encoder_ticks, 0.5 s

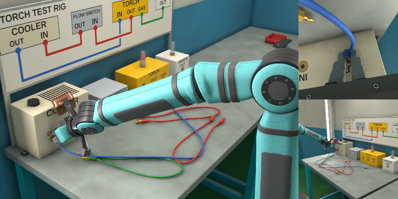R joints 10 1 117 -38 16 46, 772 -160 63, 70 -29 -65, 39 92 0, 12. Camera 220 771 750, 22 -86 -45, -97 -26 2
2159,2061,3384,1611,2229,2570,12

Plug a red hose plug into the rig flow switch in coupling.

2156,2050,3385,1628,2238,2553,32
